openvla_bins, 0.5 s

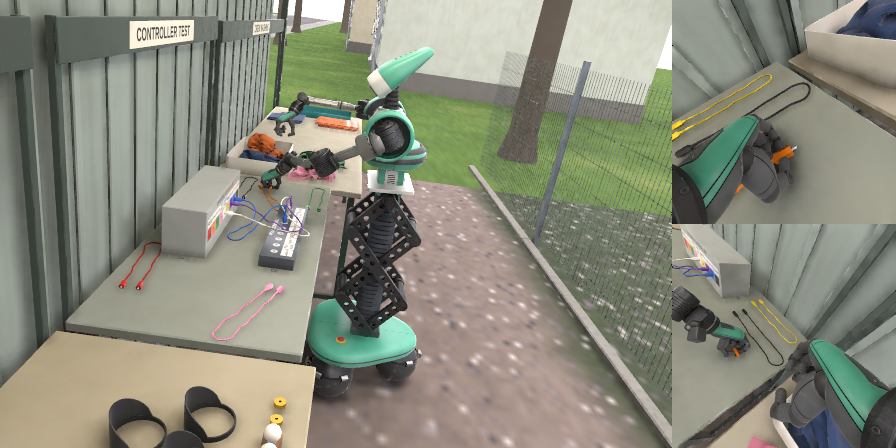R -256 -435 2696, 1 99 12, -88 6 -47, 16, tips 17 25 107, 17 68 108, 6 44 75, -10 41 66, -21 39 60. L -316 -168 2597, -7 79 61, 97 20 -14, 1, tips 17 -35 105, 18 -59 107, 7 -45 63, -10 -42 57, -22 -41 52. Base. Camera 1646, 13 -92 -36

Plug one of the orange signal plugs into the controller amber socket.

128 128 128 128 128 128 42 128 128 128 128 128 128 128 128 128 128 128 128 128 128 128 135 78 90 130 116 124 0 128 128 128 128 128 128 128 128 128 127 127 127 128 127 127 128 128 128
